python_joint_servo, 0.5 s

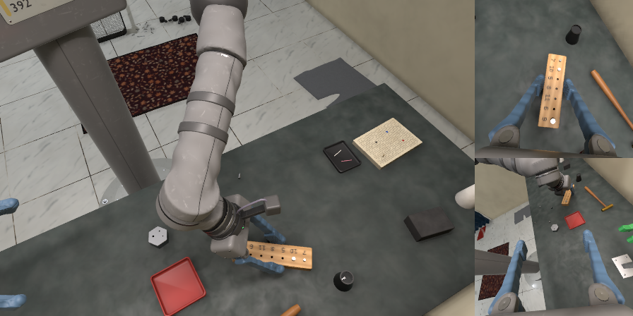R joints 37 62 -27 102 -95 90 -65, 515 -259 218, 14 77 -62, 92 -34 -21, 124. L joints 82 0 -112 53 -145 90 82, 711 79 22, 41 39 -82, 69 -72 0, 41. Camera 848 -91 667, -46 33 -82, 63 78 -4
right.servo_j([0.651, 1.078, -0.472, 1.785, -1.658, 1.575, -1.133])
right.gripper.move(0.124)
left.servo_j([1.429, -0.005, -1.962, 0.925, -2.533, 1.572, 1.432])
left.gripper.move(0.041)

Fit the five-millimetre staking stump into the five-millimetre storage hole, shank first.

left.servo_j([1.441, -0.002, -1.961, 0.937, -2.530, 1.582, 1.429])
left.gripper.move(0.055)
